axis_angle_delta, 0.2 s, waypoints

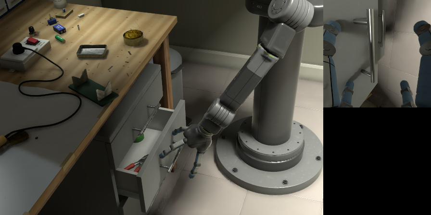R 521 -105 389, 13 -51 -85, 54 75 -38, 150, tips 0 -85 147, 86 0 147, 0 86 147, -86 1 146. Camera 1466 581 1517, -61 -49 -62, -58 81 -7

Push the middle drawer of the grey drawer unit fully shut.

position: 1.5 -5.8 0.0; rotation: 0.36 -0.84 -0.41 0.2; thumb: 0.0 0.0 0.0; middle: 0.0 0.0 0.0; ring: -0.1 -0.2 0.0
